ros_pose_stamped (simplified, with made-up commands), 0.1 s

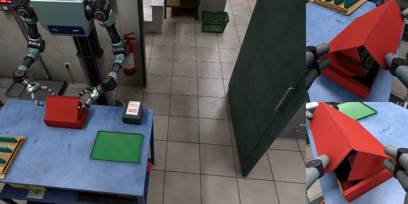R 442 -118 157, 40 81 -43, 89 -46 -4, 81, tips 0 -51 146, 12 48 147, -12 48 147. L 446 106 155, 36 -83 -43, -90 -42 6, 81, tips 0 51 145, 12 -47 146, -12 -48 147. Base. Camera 1318 689 1248, -64 -8 -77, -10 99 -2
right_pose: {position: {x: 0.4417, y: -0.1182, z: 0.1567}, orientation: {x: -0.726, y: -0.431, z: -0.449, w: 0.293}}
right_gripper: {position: 0.0810}
right_thumb: {thumb_x: 0.0000, thumb_y: -0.0506, thumb_z: 0.1457}
right_index: {index_x: 0.0115, index_y: 0.0475, index_z: 0.1468}
right_middle: {middle_x: -0.0115, middle_y: 0.0476, middle_z: 0.1468}
left_pose: {position: {x: 0.4463, y: 0.1061, z: 0.1546}, orientation: {x: 0.722, y: -0.440, z: 0.435, w: 0.309}}
left_gripper: {position: 0.0813}
left_thumb: {thumb_x: 0.0000, thumb_y: 0.0508, thumb_z: 0.1453}
left_index: {index_x: 0.0115, index_y: -0.0475, index_z: 0.1463}
left_middle: {middle_x: -0.0115, middle_y: -0.0476, middle_z: 0.1466}
base: {forward: 0.0000, left: 0.0000, turn_left: 0.000}

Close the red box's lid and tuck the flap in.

right_pose: {position: {x: 0.4432, y: -0.1169, z: 0.1622}, orientation: {x: -0.692, y: -0.465, z: -0.485, w: 0.263}}
right_gripper: {position: 0.0833}
right_thumb: {thumb_x: 0.0000, thumb_y: -0.0512, thumb_z: 0.1457}
right_index: {index_x: 0.0115, index_y: 0.0492, index_z: 0.1468}
right_middle: {middle_x: -0.0115, middle_y: 0.0488, middle_z: 0.1468}
left_pose: {position: {x: 0.4480, y: 0.1045, z: 0.1607}, orientation: {x: 0.686, y: -0.476, z: 0.476, w: 0.275}}
left_gripper: {position: 0.0822}
left_thumb: {thumb_x: 0.0000, thumb_y: 0.0500, thumb_z: 0.1454}
left_index: {index_x: 0.0115, index_y: -0.0494, index_z: 0.1463}
left_middle: {middle_x: -0.0115, middle_y: -0.0489, middle_z: 0.1466}
base: {forward: 0.0000, left: 0.0001, turn_left: 0.000}
